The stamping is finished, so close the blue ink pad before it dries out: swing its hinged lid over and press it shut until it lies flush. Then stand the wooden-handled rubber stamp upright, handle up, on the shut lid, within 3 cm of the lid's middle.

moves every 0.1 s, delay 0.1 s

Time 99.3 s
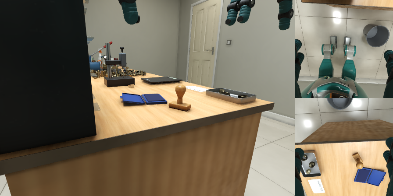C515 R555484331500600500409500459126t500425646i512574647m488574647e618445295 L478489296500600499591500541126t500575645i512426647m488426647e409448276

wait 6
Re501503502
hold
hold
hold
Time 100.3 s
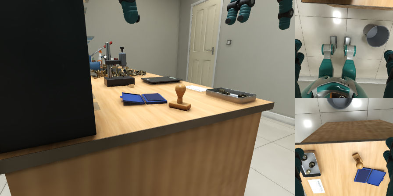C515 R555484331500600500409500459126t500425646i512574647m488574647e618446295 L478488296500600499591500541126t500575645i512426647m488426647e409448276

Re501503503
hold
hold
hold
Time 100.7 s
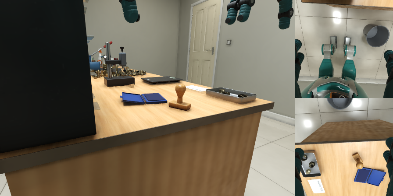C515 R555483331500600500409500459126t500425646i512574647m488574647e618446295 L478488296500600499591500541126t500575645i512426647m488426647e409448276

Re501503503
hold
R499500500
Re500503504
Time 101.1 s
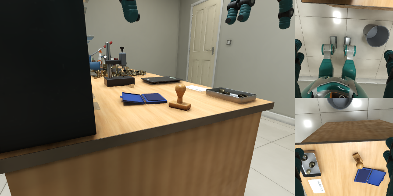C515 R556483331500600500409500459126t500425646i512574647m488574647e618447296 L478488296500600499591500541126t500575645i512426647m488426647e409448276

hold
Re500507505
hold
Re499505504
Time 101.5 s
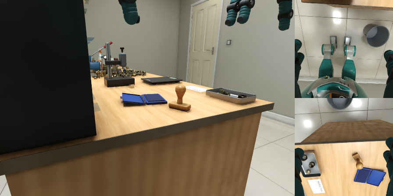C515 R556484331500600500409500459126t500425646i512574647m488574647e618449297 L478489296500600499591500541126t500575645i512426647m488426647e409448276

hold
Re499508505
Re498511507
Re498513508
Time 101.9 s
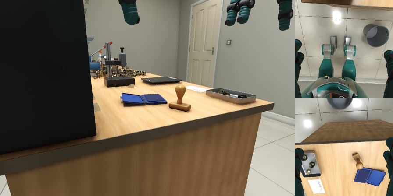C515 R556484331500600500409500459126t500425646i512574647m488574647e618452299 L478489296500600499591500541126t500575645i512426647m488426647e409448276

Re497516510
R494502503501499500500t500508500i500492500m500492500e495507509
R486505509504497500500t500512500i500488500m500488500e496491503
R481506513507496500500t500511500i500489500m500489500e492491507
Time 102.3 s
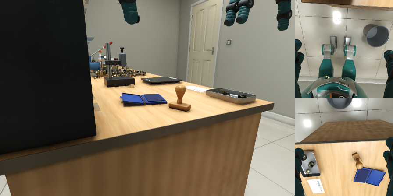C515 R555485331500600501409500459126t500426646i512572647m488572647e616457302 L478489296500600499591500541126t500575645i512426647m488426647e409448276

R476508516510496501500t500509499i500490499m500490499e487509518
R472510518510495501500t500507500i500489500m500489500e482518525
R468511520511494500500t500506500i500489500m500489500e477520528
R462512524514493500500t500506500i500488500m500488500e472524531
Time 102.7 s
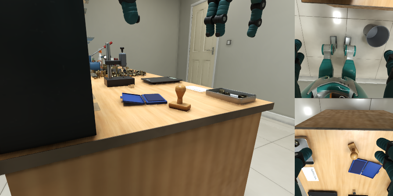C515 R545488338499599513412505453100t500440646i512557647m488557647e611458309 L478488296500600499591500541126t500575645i512426647m488426647e409448276

R458514526516493501500t500507500i500489500m500489500
R457515527517493501500t500507500i500489500m500489500
R457516527517492501500t500508500i500495500m500495500
R458517527516492501500t500508500i500495500m500495500
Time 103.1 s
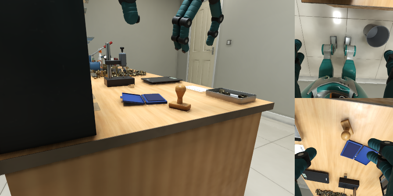C515 R528494350497594534417516447080t500447646i512544647m488544647e598469321 L478488296500600499591501541126t500575645i512426647m488426647e409448276

R459518528516492501500t500509500i500496500m500496500
R459520528516492501500t500509500
R459521527516493501500t500502500i500495500m500495500e476515509
R460522527515493501500t500501500i500498500m500498500e478514507
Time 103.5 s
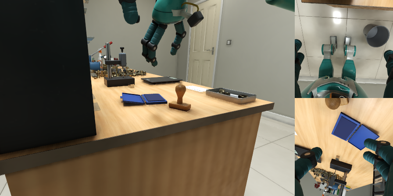C515 R510501362491584554423529443065t500457646i512539647m488539647e585477328 L478488296500600499591500541126t500575645i512426647m488426647e409448276

R461524527514493501500t500504499i500497499m500497499e478518505
R462526527514493501500t500513498i500492499m500492499
R463528526514493501500t500502500i500499500m500499500
R465528525513494501500t500499500i500503500m500503500
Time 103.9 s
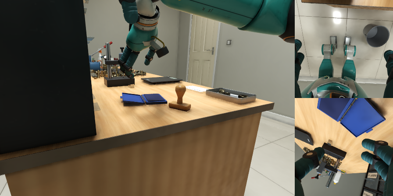C515 R490512376483568571430542443051t500465645i512534646m488534646e572487331 L478488296500600499591500541126t500575645i512426647m488426647e409448276

R470525522511495501500
R478521517509496501500
R487514511506497500500
hold
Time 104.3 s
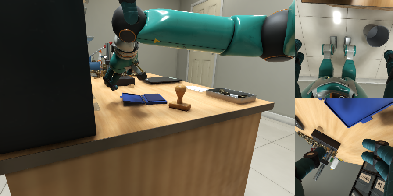C515 R478520384478558579433549445058t500462645i512537646m488537646e565493331 L478488296500600499591500541126t500575645i512426647m488426647e409448276

hold
hold
hold
hold
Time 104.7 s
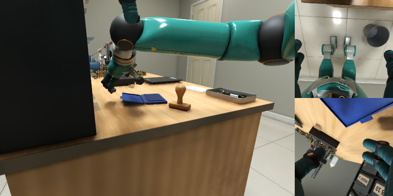C515 R477522385477556580434551445059t500461645i512538646m488538646e564494330 L478488296500600499591500541126t500575645i512426647m488426647e409448276

R501501501
hold
hold
hold
R502512500497503498500
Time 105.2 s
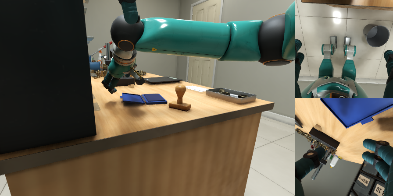C515 R477522385477556580434551445059t500461645i512538646m488538646e565494330 L478488296500600499591500541126t500575645i512426647m488426647e409448276

R503523500495506496500e490505500
R502522499e493505499
R502514500
R505507501
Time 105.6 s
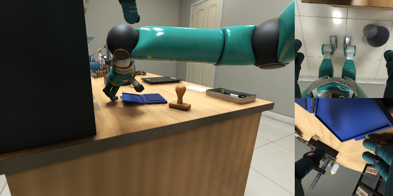C515 R478530385483560578433551446059t500461645i512538646m488538646e562496330 L478488296500600499591500541126t500575645i512426647m488426647e409448276

R507503502
R509502502
R509501502i500501501
R507495501
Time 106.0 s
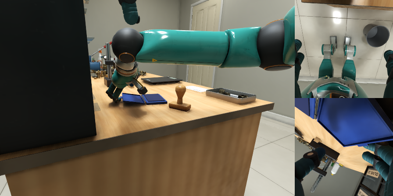C515 R481531386483560578432550446059t500461645i512537646m488538646e565496330 L478489296500600499591500541126t500575645i512426647m488426647e409448276

R506488501i500501501
R507478502
R511474502
R513475503
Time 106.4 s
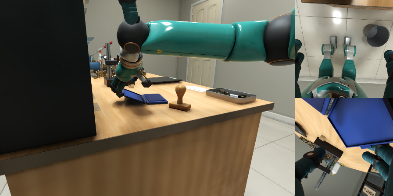C515 R484524386483560578433551446060t500461645i512539647m488538646e567494330 L478489296500600499591500541126t500575645i512426647m488426647e409448276

R514478503e512483502
R515482503
R518485503
R520489504
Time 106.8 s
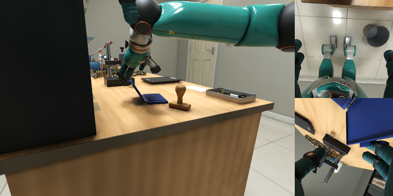C515 R492515388483560578433551446060t500461645i512539647m488538646e575487330 L478488296500600499591500541126t500575645i512426647m488426647e409448276

R522492505499500500500
R522496506497500499500
R522500506494500499500
R524504508490500498500
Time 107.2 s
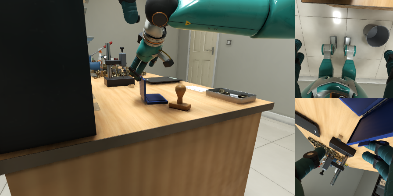C515 R500513389483563576433550444060t500461645i512538647m488538646e581484329 L478488296500600499591500541126t500575645i512426647m488426647e409448276

R525508509487500498500
R524512509485500498500
R523517509485500497500
R520521508486500497500
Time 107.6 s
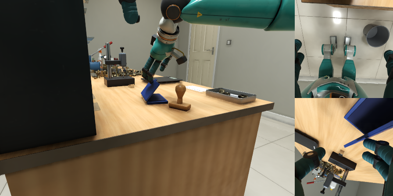C515 R510517393485577562434540436060t500461645i512538647m488538646e587480327 L478488296500600499591500541126t500575645i512426647m488426647e409448276

R517523507486500498500
R512522506486500498500
R507520505487500497500
R503516503492500498500
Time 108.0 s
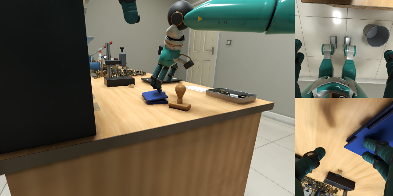C515 R517527395488588545436527428059t500461645i512538647m488538646e586481327 L478488296500600499591500541126t500575645i512426647m488426647e409448276

R502512501497500499500e497501501
R501511500e501501499
R502512500
hold
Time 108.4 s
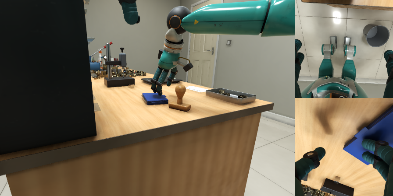C515 R517529396487591540436524427058t500461645i512536645m488538646e584482328 L478489296500600500591500541126t500575645i512426647m488426647e409448276

R503511501
Ri500504502
Ri500505502
R503509501i500506502
R503499501
R504486500500501499500i500507503
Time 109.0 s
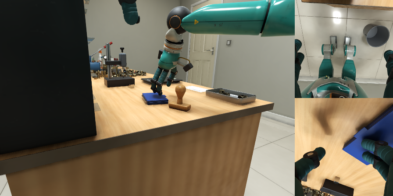C515 R517529395487591540436523427058t500461645i512535645m488538646e584482328 L478489296500600499591500541126t500575645i512426647m488426647e409448276

R503468495500502501500
R504455488500503503500i500499500
R508457475499505505500i500497499
R513468464497508507500
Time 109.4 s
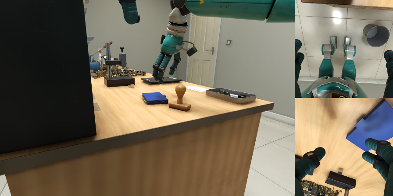C515 R519515391486591539433521429061t500461645i512541648m488538646e586476328 L478488296500600499591500541126t500575645i512426647m488426647e409448276

R516484456496509508500i500498499
R517495452496509508500
R517504451496508508500e538478472
R516508454496507508500
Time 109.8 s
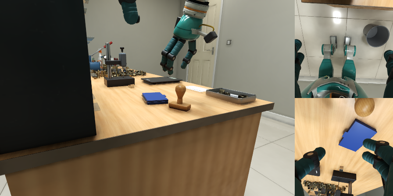C515 R525509372481591537422509438059t500461645i512538646m488538646e600470320 L478489296500600499591500541126t500575645i512426647m488426647e409448276

R512508463496506506500
R508506474497504504500
R504504487498502502500
hold
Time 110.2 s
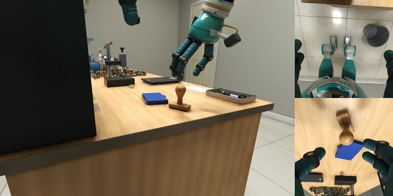C515 R530512358477591536417501444059t500461645i512538646m488538646e612460309 L478489296500600499591500541126t500575645i512426647m488426647e409448276

R500500500
hold
hold
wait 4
R496509503t500502500i500499500m500499500
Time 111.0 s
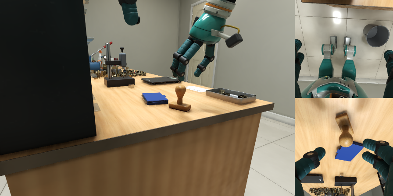C515 R530512358477591535417500444059t500461645i512538646m488538646e612460308 L478489296500600499591500541126t500575645i512426647m488426647e409448276

R492519505t500506500i500495500m500495500
R493524507t500505500
R495521508t500505500i500495500m500495500
R496516506t500505500i500495500m500495500
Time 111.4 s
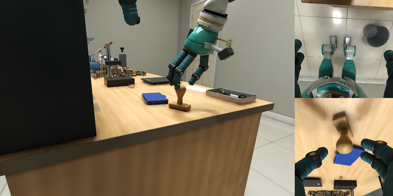C515 R527520360477591535417500444051t500466645i512534646m488534646e610465311 L478489296500600499591500541126t500575645i512426647m488426647e409448276

R497511504i500495500m500495500
R498506502m500495500
Rt500504500i500497500m500497500
Rt500501500
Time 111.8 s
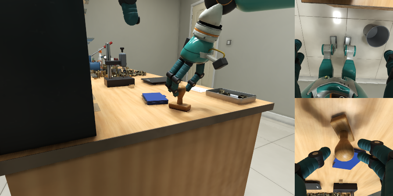C515 R526524362477591535417500444042t500470645i512529647m488529646e609469313 L478489296500600499591500541126t500575645i512426647m488426647e409448276

Rt500504499i500497499m500497499
Rt500503500i500497500m500497500
Rt500511500i500489500m500489500
Rt500511501i500489501m500489501
Ri500489500m500489500
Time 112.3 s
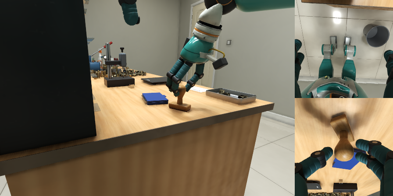C515 R526524362477591535417500444033t500475645i512525646m488525646e609469313 L478489296500600499591500541126t500575645i512426647m488426647e409448276

Rt500504498i500497499m500497499
Rt500510495i500494497m500494497
Rt500515493i500491496m500491496
R500499500t500514494
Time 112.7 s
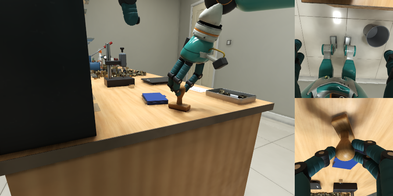C515 R526524362477591535417500444023t500479646i512520647m488520647e609469313 L478489296500600499591500541126t500575645i512426647m488426647e409448276

R500495500t500515495i500488496m500488496
R500489500
R500481500t500514495
R500475500
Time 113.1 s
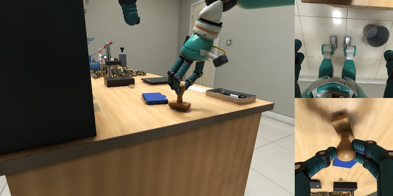C515 R526522362477591535417500444022t500481645i512520647m488520646e609468313 L478489296500600499591500541126t500575645i512426647m488426647e409448276

R500482500
hold
hold
hold
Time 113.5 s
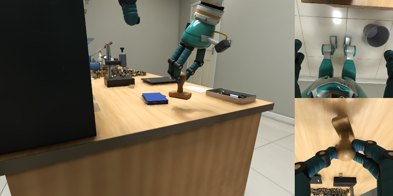C515 R526515361477591535417500444022t500481645i512520647m488520646e609466313 L478489296500600499591500541126t500575645i512426647m488426647e409448276

hold
R495494507
R489488516
R480487527
R474491535
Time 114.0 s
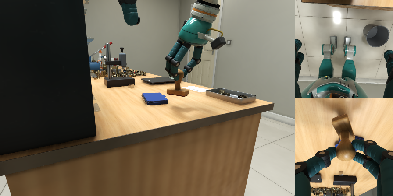C515 R524512365477591535417500444022t500481645i512520647m488520646e606468315 L478489296500600499591500541126t500575645i512426647m488426647e409448276

R471496538
R472502538
R477512531
R484520522e479510509
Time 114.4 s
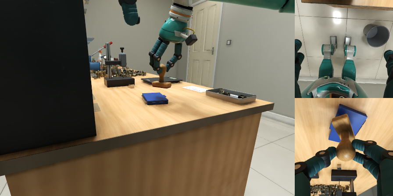C515 R512510381476591534417500444022t500481645i512520646m488520646e590475326 L478489296500600499591500541126t500575645i512426647m488426647e409448276

R492519512e492507503
R497515504
R500511500
R500508500
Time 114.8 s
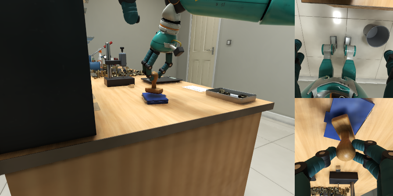C515 R508518387477591535417500444022t500481645i512520646m488520646e584479328 L478488296500600499591500541126t500575645i512426647m488426647e409448276

R501504500
R501502500
hold
hold
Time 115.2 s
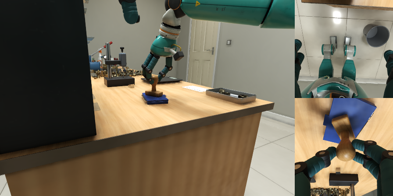C515 R508520387476591535417500444023t500480645i512521647m488521646e584480328 L478488296500600499591500541126t500575645i512426647m488426647e409448276

hold
Rt500511496i500491497m500491497
Rt500504499i500497499m500497499
Rt500499500i500501500m500501500
Rt500498500i500502500m500502500
Rt500497500i500503500m500503500
Rt500496500i500504500m500504500
Rt500493500i500506500m500507500
Ri500504500m500505500
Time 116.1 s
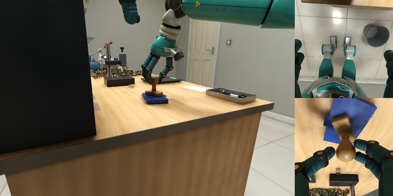C515 R508520387476591535417500444032t500476645i512525647m488525647e585480328 L478488296500600499591500541126t500575645i512426647m488426647e409448276

Rm500502500
hold
R500498500t500495500i500504500m500503500
R501492498t500487500i500512500m500512500
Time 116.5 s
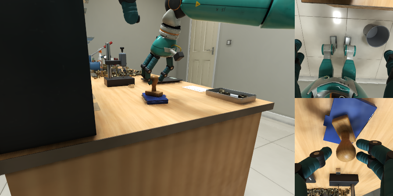C515 R508520387476591535417500444040t500471645i512528647m488528647e584480328 L478488296500600499591500541126t500575645i512426647m488426647e409448276

R502483497t500487500i500513500m500513500
R503470496
R503459495
R502454495
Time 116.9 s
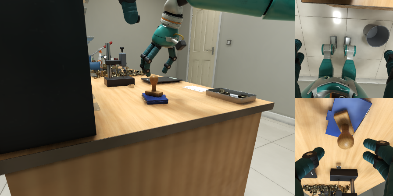C515 R509508385476591535417500444064t500459645i512540647m488540647e585475328 L478488296500600499591500541126t500575645i512426647m488426647e409448276

R502455497
R501464499
R500475500
R500488500
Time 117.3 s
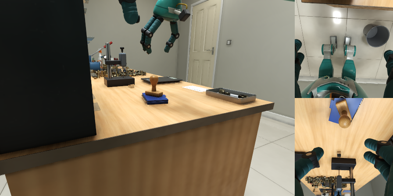C515 R510492384476591535417500444065t500458645i512540647m488541647e583468329 L478488296500600499591500541126t500575645i512426647m488426647e409448276

R500496500
hold
R500500500
hold
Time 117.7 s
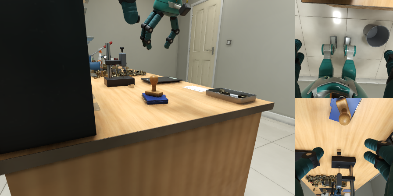C515 R510491384476591535417500444065t500458645i512540647m488541647e583468329 L478488296500600499591500541126t500575645i512426647m488426647e409448276

hold
hold
hold
hold
